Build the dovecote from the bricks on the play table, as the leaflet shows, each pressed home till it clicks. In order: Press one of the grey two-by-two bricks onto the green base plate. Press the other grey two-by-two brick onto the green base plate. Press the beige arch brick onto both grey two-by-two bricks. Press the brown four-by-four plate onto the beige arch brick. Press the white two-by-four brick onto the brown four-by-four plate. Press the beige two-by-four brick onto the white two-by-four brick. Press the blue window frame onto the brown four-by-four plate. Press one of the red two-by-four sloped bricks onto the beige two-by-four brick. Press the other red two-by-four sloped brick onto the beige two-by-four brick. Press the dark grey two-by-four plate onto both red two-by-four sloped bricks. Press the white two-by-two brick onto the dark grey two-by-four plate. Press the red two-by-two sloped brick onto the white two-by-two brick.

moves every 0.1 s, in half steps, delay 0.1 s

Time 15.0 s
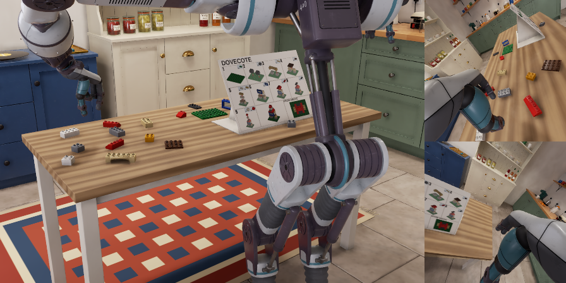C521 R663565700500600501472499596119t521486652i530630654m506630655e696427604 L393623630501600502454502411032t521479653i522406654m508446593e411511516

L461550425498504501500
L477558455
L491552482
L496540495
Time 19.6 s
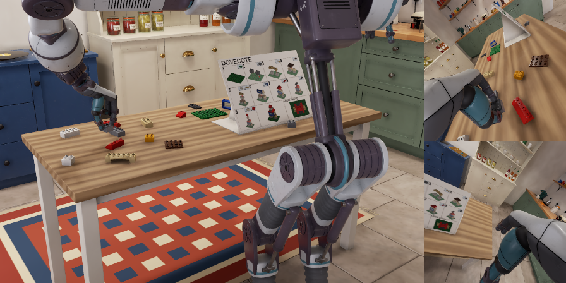C521 R663565700500600501472499596119t521486652i530630654m506630655e695427604 L412636642501600501443501418012t521464653i523418654m509445579e405518531

L598498596502512499500
L598498596502512499500
L597498594500510500500
L595496594500510500500e484534589
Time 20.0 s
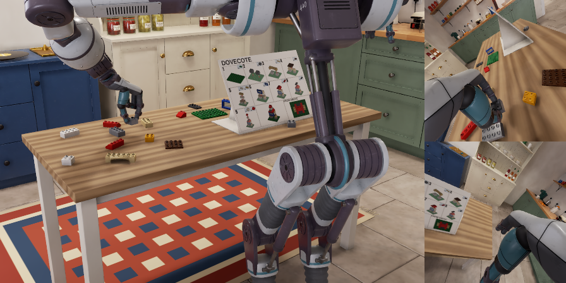C521 R663565700500600501472499596119t521486652i530630654m506630655e695427604 L431636661501600501436502423012t521464653i523418654m509445579e401525546

L596496596502510499500e488532599
L596496596502512499500e491530602
L599500593500512500500e496532608
L597498594500510500500e501530611
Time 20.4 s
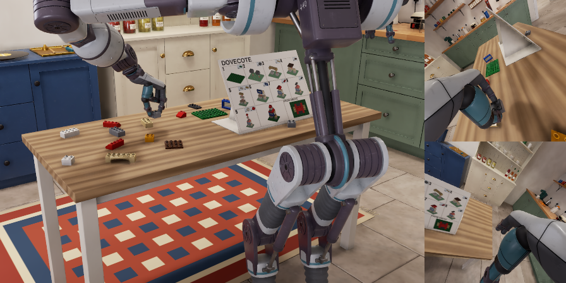C521 R663565700500600501472499596119t521486652i530630654m506630655e696427604 L451635680501600501430502428012t521464653i523418654m509445579e399531567

L595496594502510499500e508526617
L595498594502512499500e514528617
L596496596503512501500e521526618
L599498593500510500500e528528620
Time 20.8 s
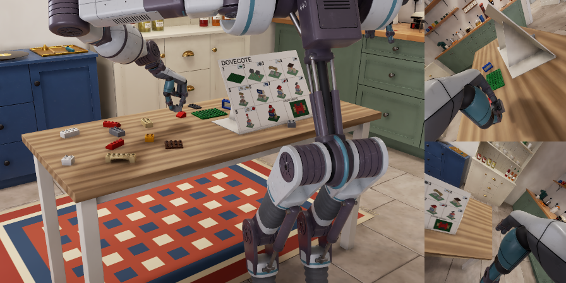C521 R662565700500600501472499596119t521486652i530630654m506630655e696427604 L470635699501600501425502434012t521464653i523418654m509445579e401537591

L594498591500510500500e533524616
L588500587502510499500e536522608
L572510571502508499500e537522593
L551530549502506499500e532526567
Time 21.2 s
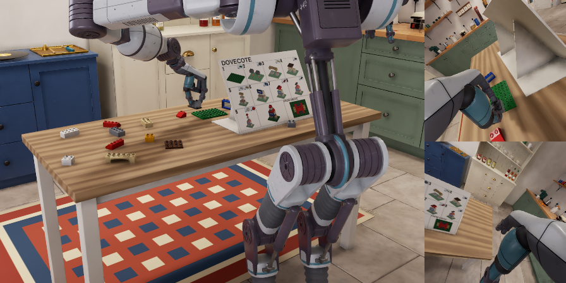C521 R663565700500600501472499596119t521486652i530630654m506630655e696427604 L488635717502600501421502439012t521464653i523418654m509445579e408541613

L529542525
L510542509
L501528502
hold
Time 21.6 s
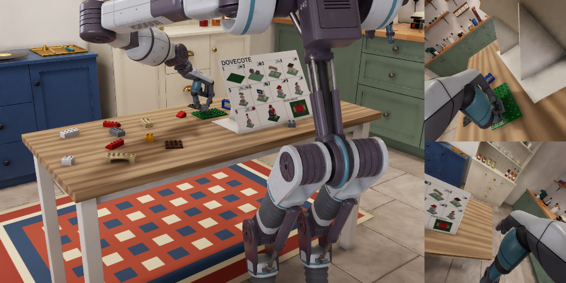C521 R663565700500600501472499596119t521486652i530630654m506630655e696427604 L491643720502600501420502440012t521464653i523418654m509445579e411546618

hold
hold
hold
hold
